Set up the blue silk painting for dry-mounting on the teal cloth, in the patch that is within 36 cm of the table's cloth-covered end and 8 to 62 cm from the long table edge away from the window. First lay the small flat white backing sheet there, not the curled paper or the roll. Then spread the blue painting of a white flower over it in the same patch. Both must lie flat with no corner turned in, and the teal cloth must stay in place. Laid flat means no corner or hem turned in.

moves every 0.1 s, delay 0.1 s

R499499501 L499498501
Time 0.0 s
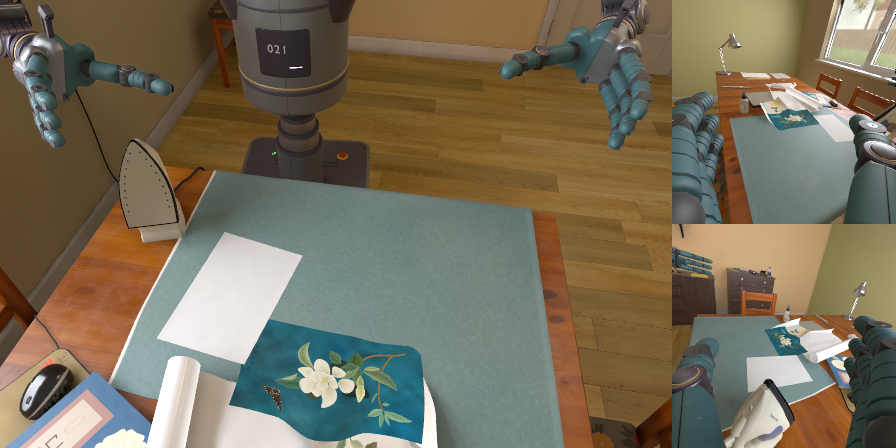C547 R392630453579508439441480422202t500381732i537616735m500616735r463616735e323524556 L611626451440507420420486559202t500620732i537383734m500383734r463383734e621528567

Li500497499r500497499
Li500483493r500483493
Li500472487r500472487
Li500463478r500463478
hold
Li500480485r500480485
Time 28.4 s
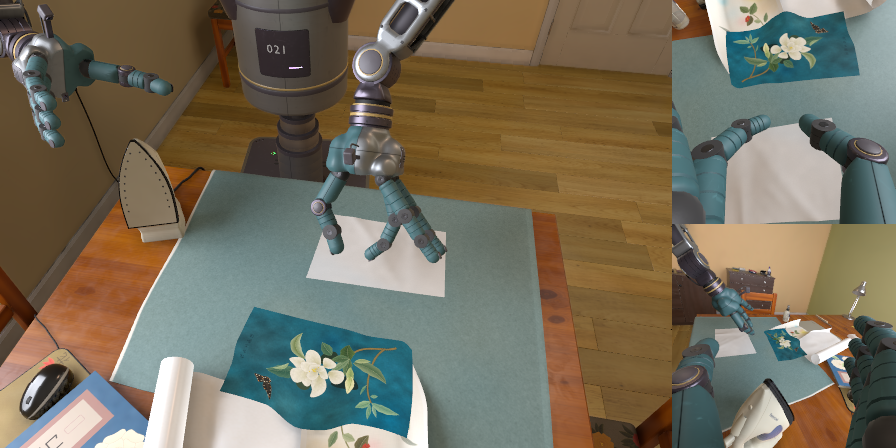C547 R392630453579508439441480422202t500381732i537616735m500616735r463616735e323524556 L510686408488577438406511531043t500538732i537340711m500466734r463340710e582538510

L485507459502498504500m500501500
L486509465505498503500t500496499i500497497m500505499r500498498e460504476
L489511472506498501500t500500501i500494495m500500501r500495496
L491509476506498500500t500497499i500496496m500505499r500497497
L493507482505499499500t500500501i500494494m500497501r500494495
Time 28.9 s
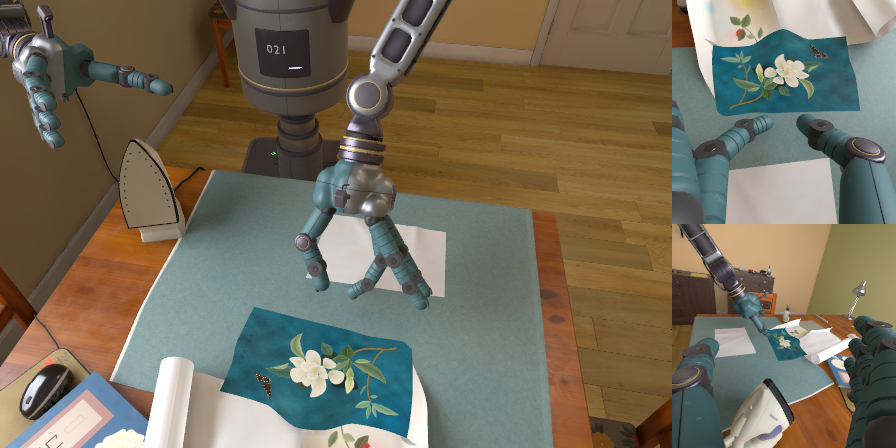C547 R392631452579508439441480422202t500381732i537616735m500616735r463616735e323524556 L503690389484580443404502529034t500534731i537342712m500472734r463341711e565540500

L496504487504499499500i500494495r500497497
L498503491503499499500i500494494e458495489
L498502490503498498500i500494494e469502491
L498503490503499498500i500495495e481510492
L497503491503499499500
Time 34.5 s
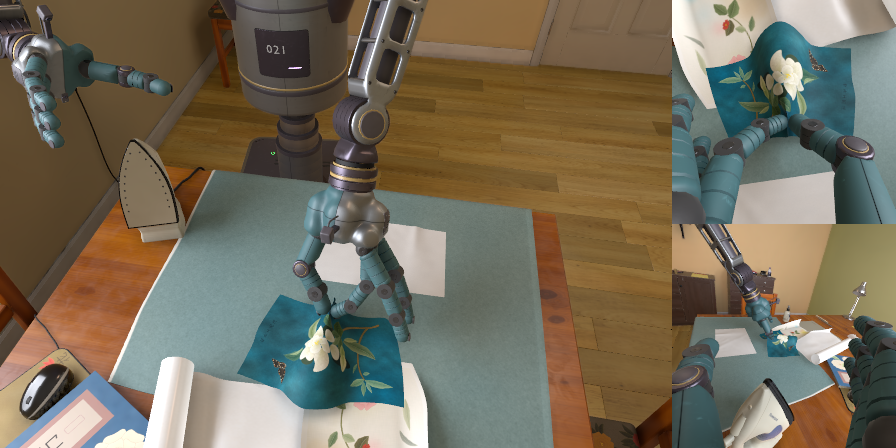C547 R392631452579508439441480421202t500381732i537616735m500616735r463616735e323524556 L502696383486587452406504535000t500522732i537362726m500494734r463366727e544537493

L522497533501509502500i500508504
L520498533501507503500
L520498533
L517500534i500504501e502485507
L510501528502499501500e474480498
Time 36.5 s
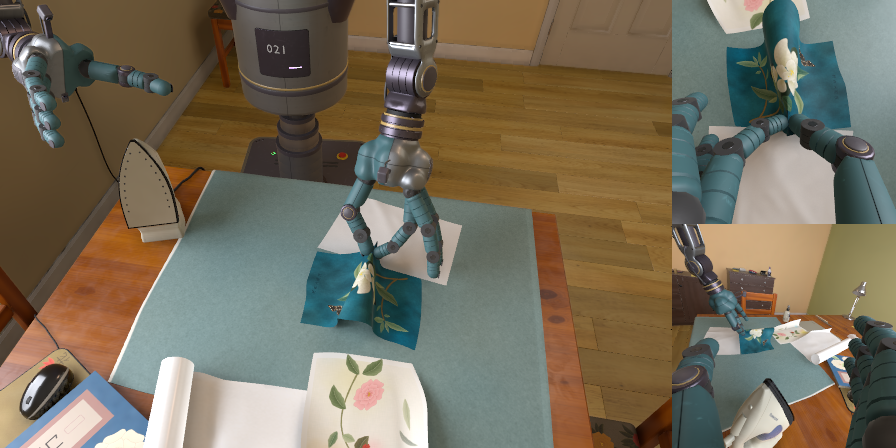C547 R392631453579508439441480422202t500381732i537616735m500616735r463616735e323524556 L523695417484587453405500532000t500522732i537375732m500494734r463376732e530516499

hold
Ri500507497r500507497
Ri500520491r500520491
Ri500531484r500531484
Ri500539476r500539476
hold
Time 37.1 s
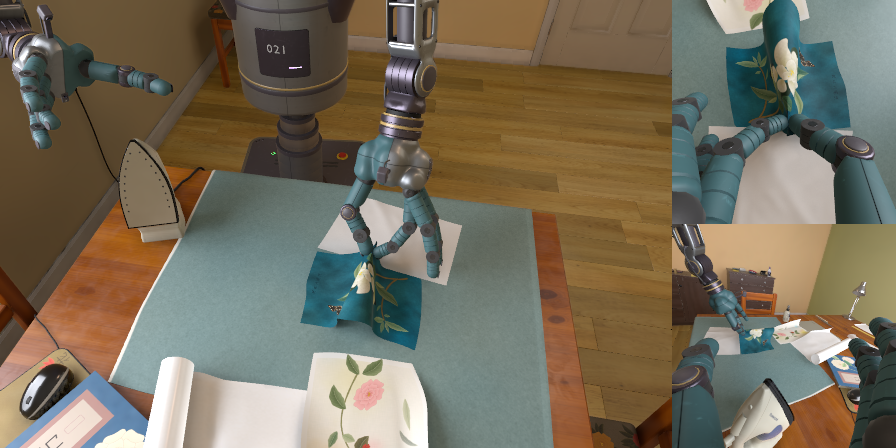C547 R392631453579508439441480422202t500381732i537641723m500616735r463641723e323524556 L523695417484587453405500532000t500522732i537375732m500494734r463376732e529516499

Ri500517487r500517487
hold
hold
Rt500502500m500498500 L500500498499500500500
Rt500508500m500493500 L499502495498500499500
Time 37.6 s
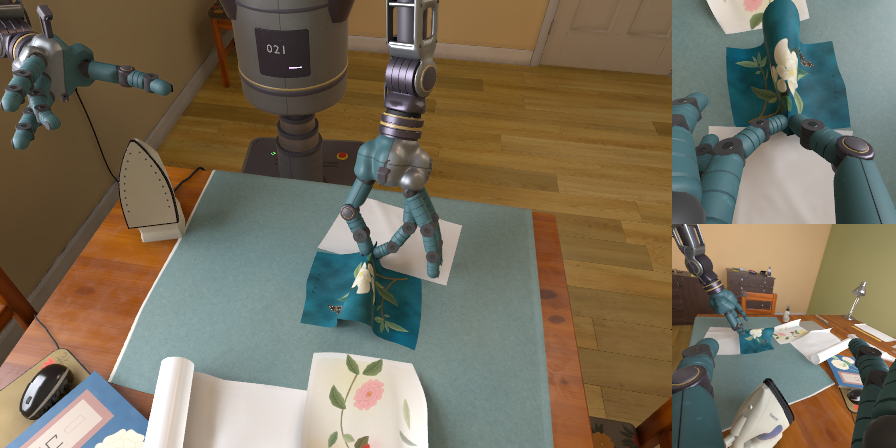C547 R392631453579508439441480422202t500381732i537664707m500616735r463664707e323524556 L523695417484587453405500532000t500522732i537375732m500494734r463376732e529516499

Rt500512500m500488500 L497504492497500498500
Rt500511500m500489500 L496505490497500498500
Rt500509499m500489499 L496505489497500498500
Rt500507499m500489499 L497505489497500498500
Rt500506500m500489500 L498503491497500498500
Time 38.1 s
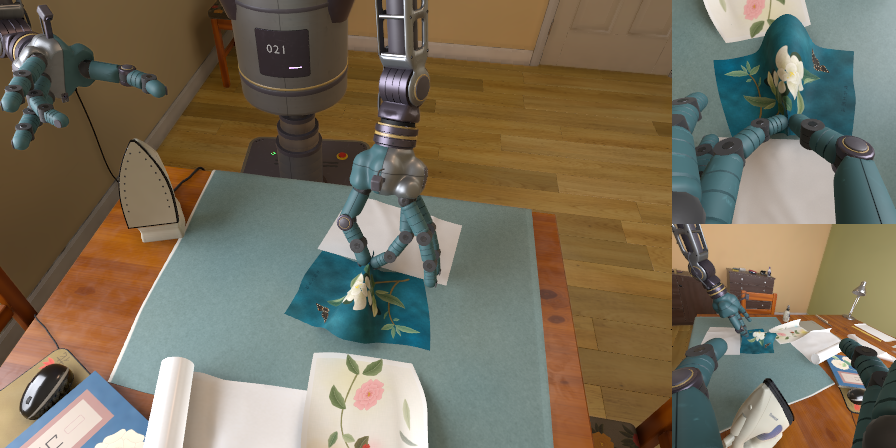C547 R392631452579508439441480422176t500395732i537664707m500599735r463664707e323524556 L521698412486585449405504532000t500522732i537375732m500494734r463376732e522520497

Rt500506500m500488500 L498502493497500498500
Rt500507500m500487500 L499500496
Rt500508500m500488500
Rt500509500m500488500
Rt500509500m500488500
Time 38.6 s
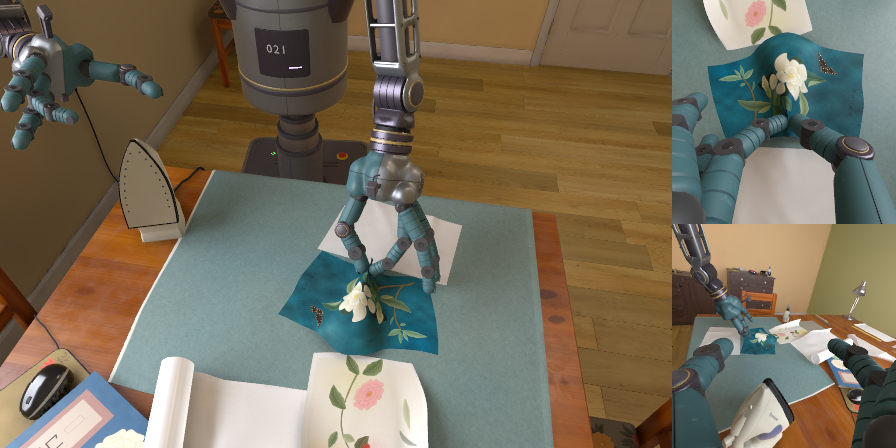C547 R392631453579508439441480422147t500405732i537664707m500581734r463664707e323524556 L521699409488584447406507532000t500522732i537375732m500494734r463376732e516523495

Rt500509500m500488500
Rt500509500m500488500 L500499501
R502497501t500510500m500488500
R502496502t500510500m500488500 L500499501
Rt500511500m500488500
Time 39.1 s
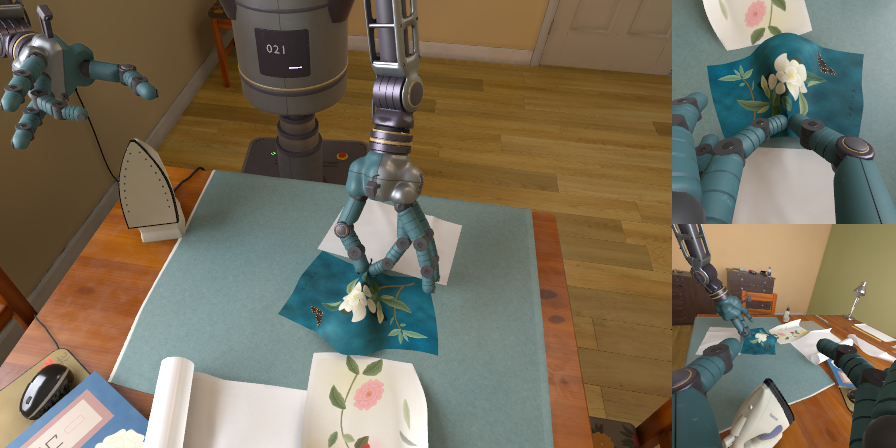C547 R392630453579508439441480422116t500418732i537664707m500563734r463664707e323524556 L520699409488584447406507532000t500522732i537375732m500494734r463376732e515523495

Rt500511500m500488500
Rt500510500m500488500
Rt500510500m500488500 L501499501
R502498501t500511500m500488500
Rt500512500m500488500
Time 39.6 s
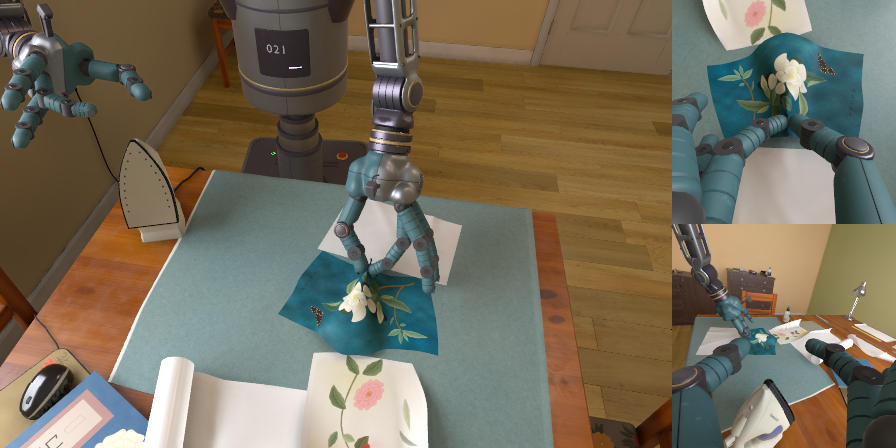C547 R392630453579508439441480422084t500433732i537664707m500545735r463664707e323523556 L520700409488584447406507532000t500522732i537375732m500494734r463376732e515523495

Rt500512500m500489500
Rt500512500m500495500
Rt500512500m500496500
Rt500513499
Rt500513499m500498500
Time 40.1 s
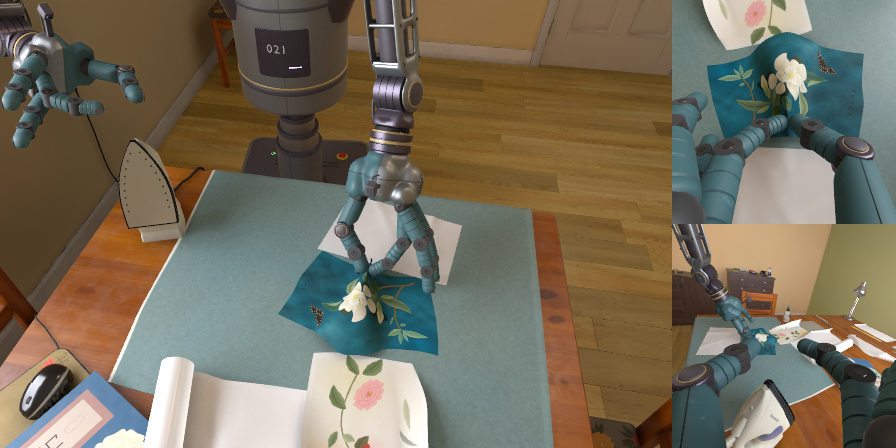C547 R392630453579508439441480422055t500450732i537664707m500533734r463664707e323523556 L520700409488584447406507532000t500522732i537375732m500494734r463376732e515523495

Rt500513500
Rt500501500m500497500
Rt500507498i500495505m500485496r500495505
Rt500503500i500500499m500501500r500500499
Rt500504500i500501499m500504501r500501499 L500497500502500500500
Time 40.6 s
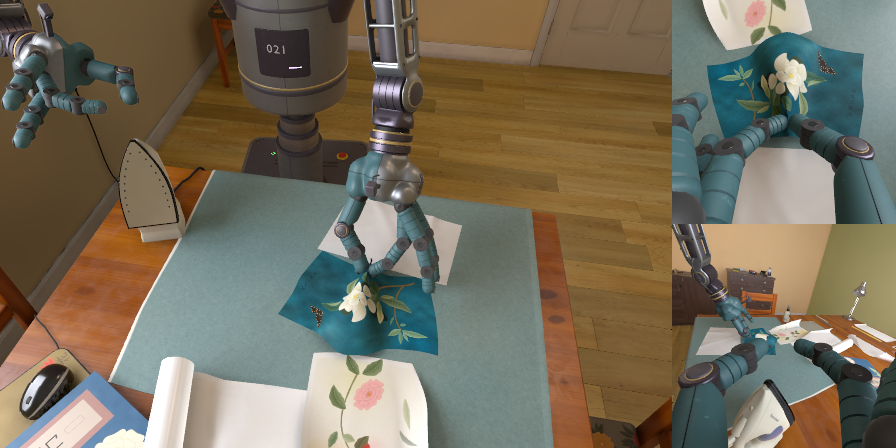C547 R392630453579508439441480422034t500462731i537662708m500524733r463662708e323523556 L520700409488584447406507532000t500522732i537375732m500494734r463376732e515523495

Rt500503501m500508502 L499494498504500499500
Rt500505499i500498502m500492498r500498502 L497492497507500499500
Rt500501500i500500501m500501500r500500501 L498491497508500499500
Rt500501500 L500492496508499499500
Ri500501499r500501499 L499491495508500499500
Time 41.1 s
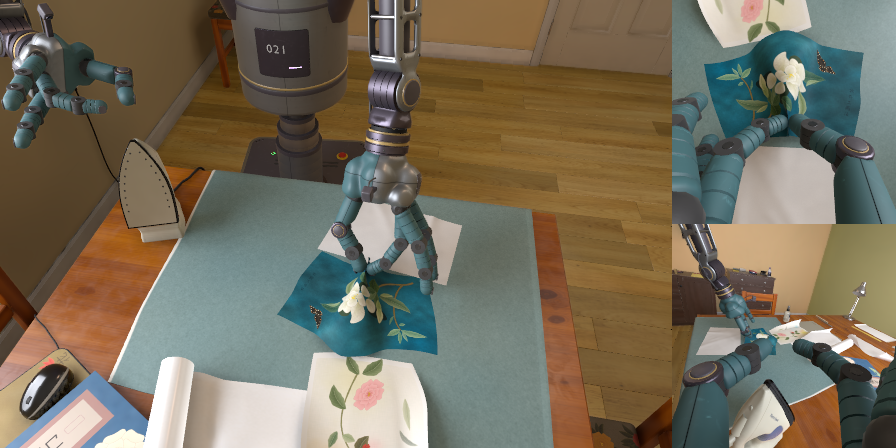C547 R392630453579508439441480422033t500466731i537664707m500527734r463664707e323523556 L519697408490589455405506532000t500522732i537375732m500494734r463376732e523520496

L500488493508500499500
Ri500502498r500502498 L501484491509500499500
Ri500504496r500504496 L500483491511500499500
L499483492513501499500
R500499501 L497481492515501499500
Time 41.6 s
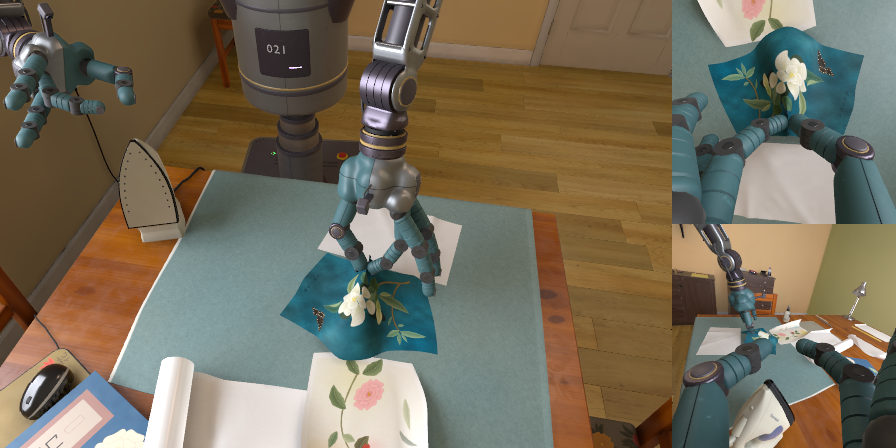C547 R392630453579508439441480422036t500466731i537661710m500531734r463661710e323523556 L519691404495596471405505532000t500522732i537375732m500494734r463376732e550525500

L497477493517501499500
R500498501i500505495r500505495 L497475499517501498500
L500478505515501497500
L501486510510501498500
R501498502 L502493510505501499500
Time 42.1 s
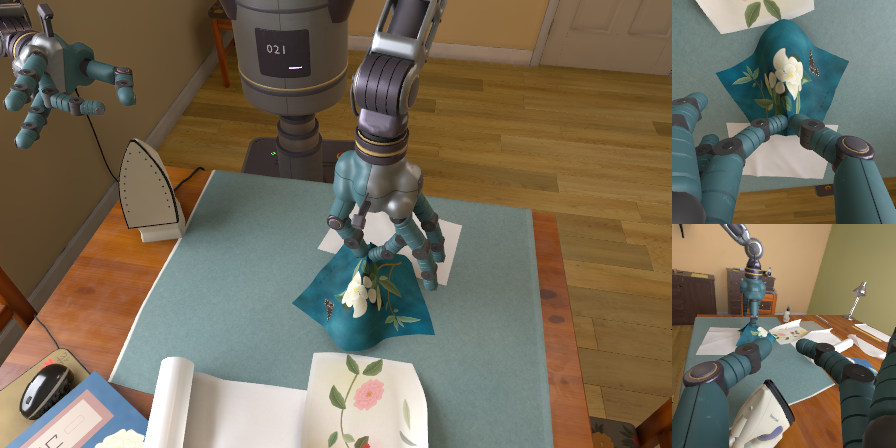C547 R392630453579508439441480422036t500466731i537661710m500531734r463661710e323523556 L519680404499600498406500533000t500522732i537375732m500494733r463376732e553535497

hold
R502498501 L500500504
L500500502
hold
R501498501
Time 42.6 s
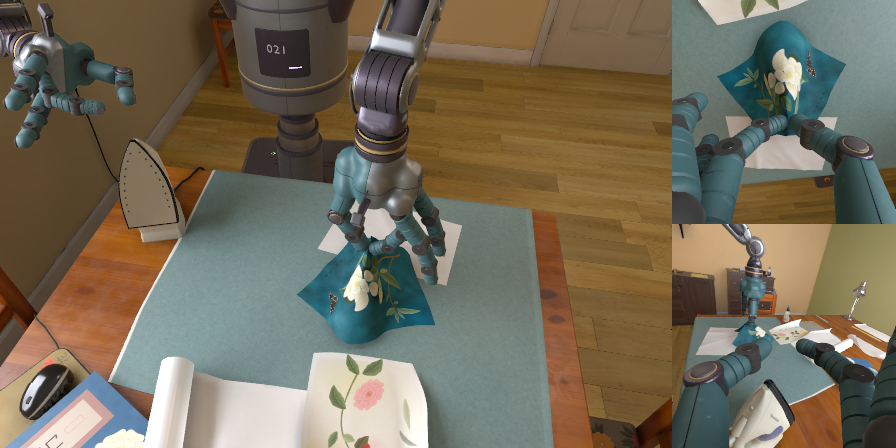C547 R392630453579508439441480422036t500466731i537661710m500531734r463661710e323523556 L519680406500600500406500534000t500522732i537375732m500494733r463376732e553535496

hold
L502499505
L504499509
L508499517500501500500
L512498524499502500500
L515499530
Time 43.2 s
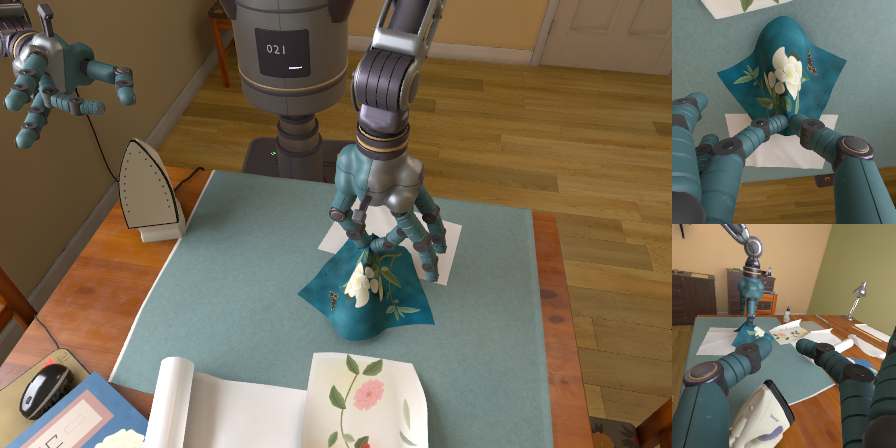C547 R392630453579508439441480422036t500466731i537661710m500531734r463661710e323523556 L520680409500600500406500535000t500522732i537375732m500494733r463376732e554533498

L515499531500502501500
L514499531500502501500
L514500531501502501500e512488512
L514500531501502501500
L514499529501502500500
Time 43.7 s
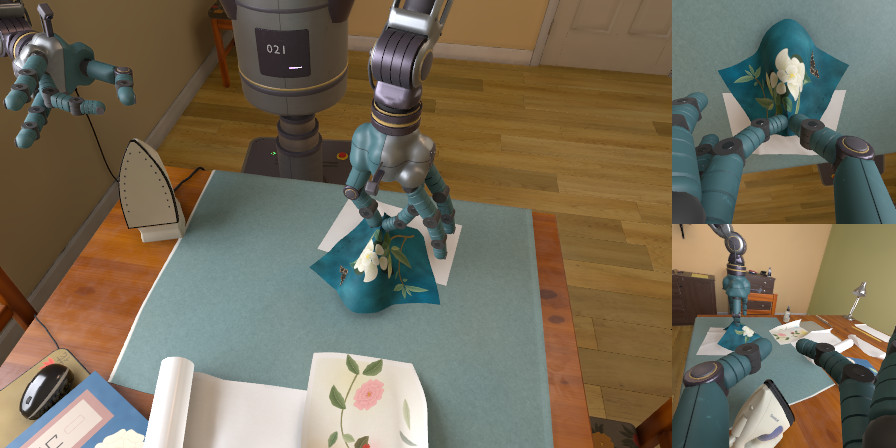C547 R392630453579508439441480422036t500466731i537661710m500531734r463661710e323523556 L527680424500600498408500538000t500522732i537375732m500494733r463376732e563523506

L512499524501502500500
L507499516
L504499509
hold
hold
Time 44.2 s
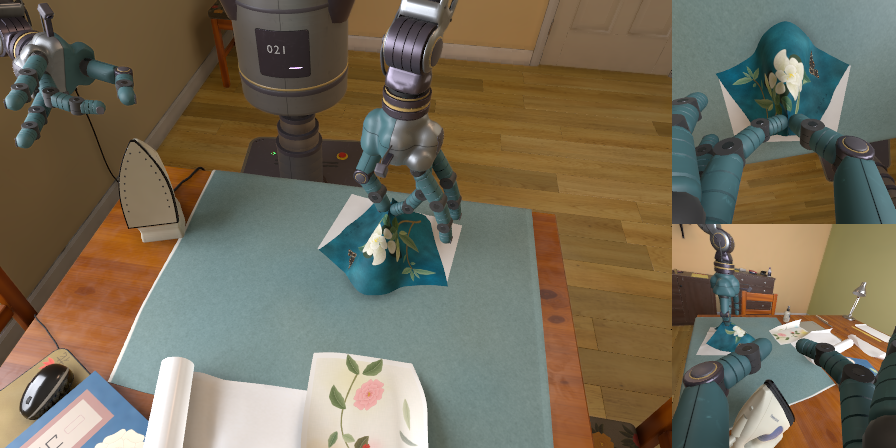C547 R392630453579508439441480422036t500466731i537661710m500531734r463661710e323523556 L532681434499600498409500541000t500522732i537375732m500494733r463376732e567517511

hold
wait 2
L501498501
hold
hold
L503499506
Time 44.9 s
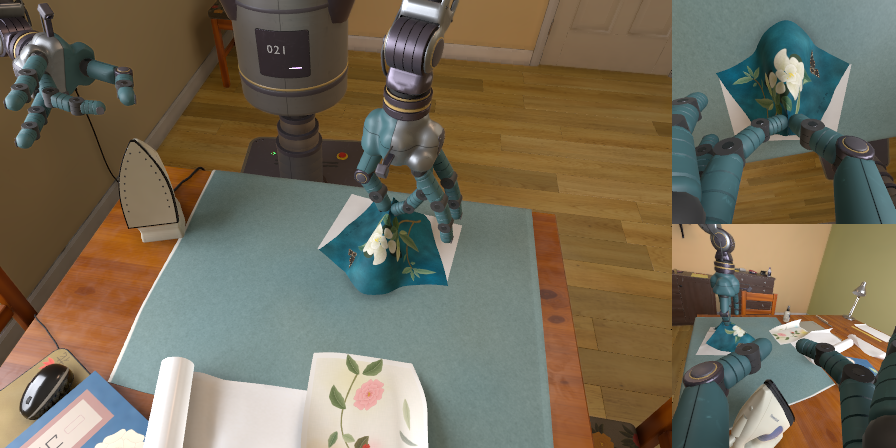C547 R392630453579508439441480422036t500466731i537661710m500531734r463661710e323523556 L532681434499600499409500541000t500522732i537375732m500494733r463376732e567518511

L506500512499500501500
L511503522497500501500
L514505529496500502500
L515507533495500502500
L515508532494500503500
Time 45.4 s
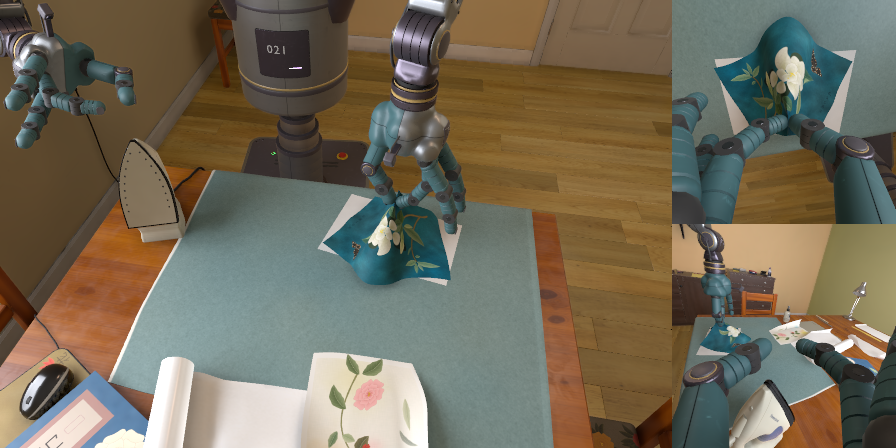C547 R392630453579508439441480422036t500466731i537661710m500531734r463661710e323523556 L536683443498600494409500541000t500522732i537375732m500494733r463376732e570514515

L514511531492500503500e503486512
L513513529491500503500
L509511521492500502500
R500499501 L506508513495500501500
L500506510497500501500
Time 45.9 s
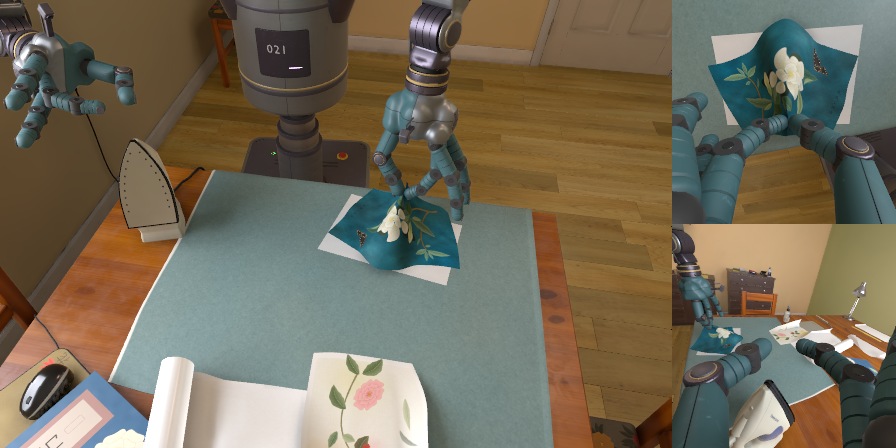C547 R392630453579508439441480422036t500466731i537661710m500531734r463661710e323524556 L542689456493598480409502541000t500522732i537375732m500494733r463376732e570505521

L495510516499500502500e472498485
L495510515498501503500e458497480
L502507508495500501500e447499477
L506508500490500500500e442506473
L507515499486499500500e442520467
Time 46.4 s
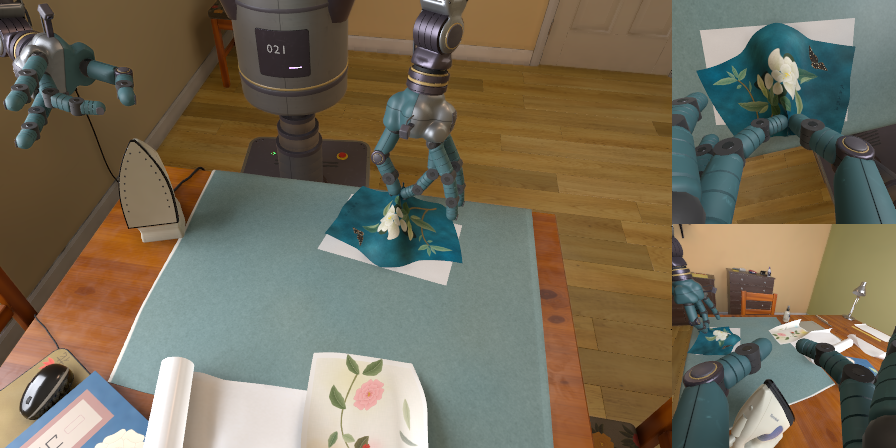C547 R392630453579508439441480422036t500466731i537661710m500531734r463661710e323523556 L541693460488596474409500542000t500522732i537375732m500494733r463376732e553503514

R501498501 L506517493484500500500e451529466
L499516491487500500500e469532473
L496513490490500500500e480527479
L495510492493500500500e487522485
R501498501 L498505495496499500500e492514491
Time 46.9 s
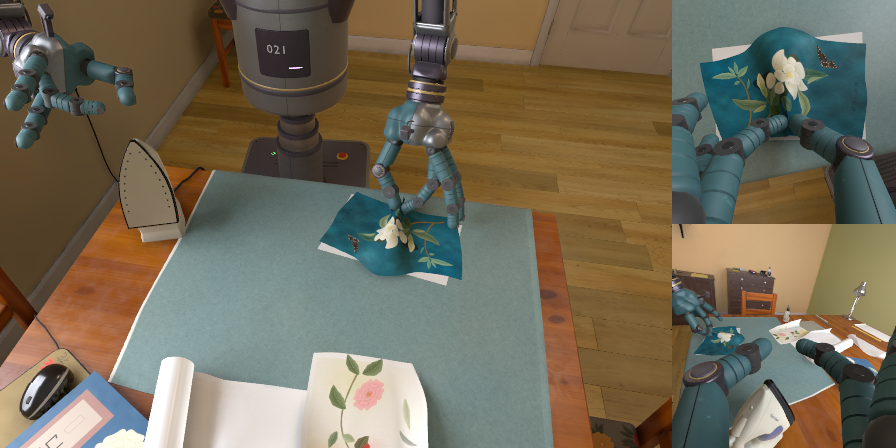C547 R392630453579508439441480422036t500466731i537661710m500531734r463661710e323523556 L542701456486587453409508541000t500522732i537375732m500494734r463376732e536514502

Le497507496
hold
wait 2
L500499501
Lt500488495i500499500m500516492r500499499
L500501501t500496497i500487494m500503496r500486493
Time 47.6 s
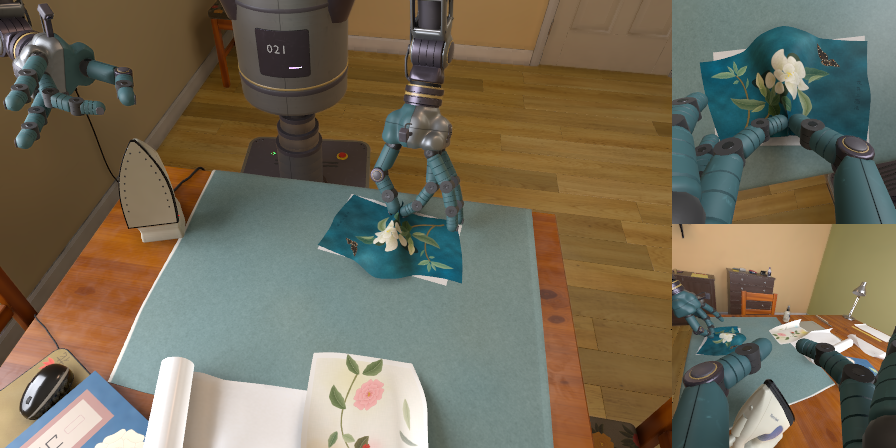C547 R392630453579508439441480422036t500466731i537661710m500531734r463661710e323523556 L541702454487586451409509540000t500522732i537375732m500494734r463376732e534517500

Lt500509499i500478488m500483500r500469482
L501501501t500516500i500467479m500472501r500471482
Lt500517502i500472480m500472503r500479485
Lt500510501m500484501r500486488
hold
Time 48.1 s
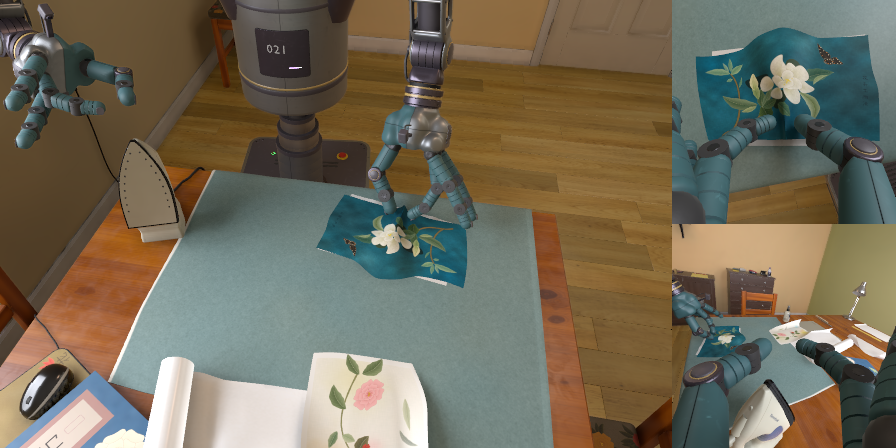C547 R392630453579508439441480422036t500466731i537661710m500531734r463661710e323523556 L541703455487586451409509540034t500534731i537343713m500471734r463345714e534518499

Lm500499500
L500497500
L500494500r500499500
L501489501
L503482501
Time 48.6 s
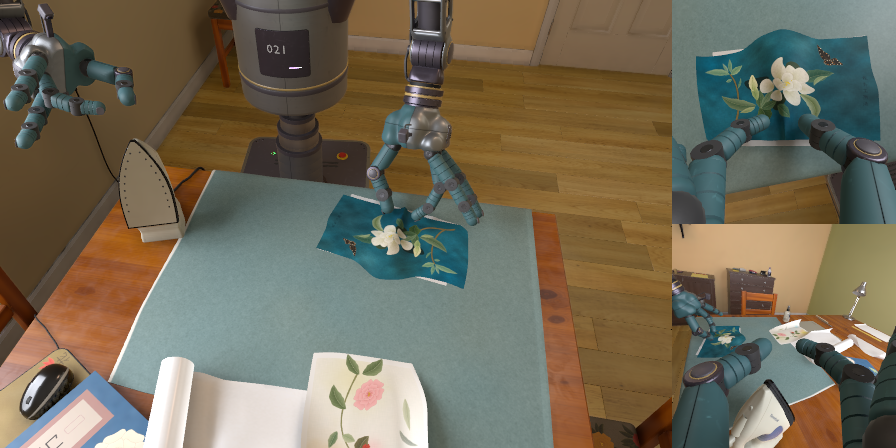C547 R392630453579508439441480422036t500466731i537661710m500531734r463661710e323523556 L541702454487586451409509540044t500537732i537336707m500465734r463335706e534517500

L506479501
L513482500
L518488500
L518493500
L513496500
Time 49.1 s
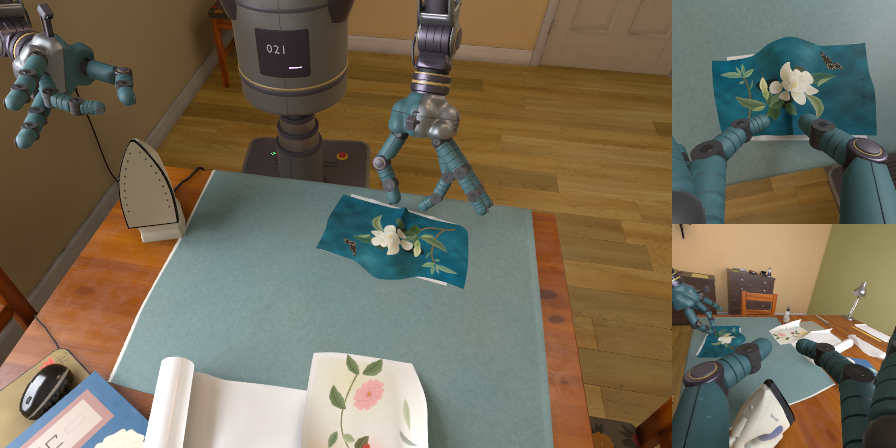C547 R392630453579508439441480422036t500466731i537661710m500531734r463661710e323524556 L545694454487586451409509540044t500537732i537336707m500465734r463336706e538510505

L507498500
hold
R500498501
hold
L501500501
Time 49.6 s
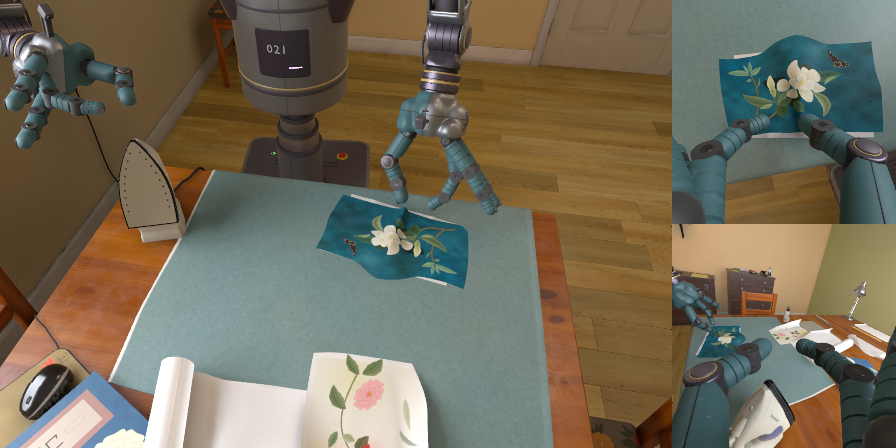C547 R392630453579508439441480422036t500466731i537661710m500531734r463661710e323523556 L548694454487586452409509540044t500537732i537336707m500465734r463336706e541509506

L502503502
L503508503
L504515503
L505519503
L504519503
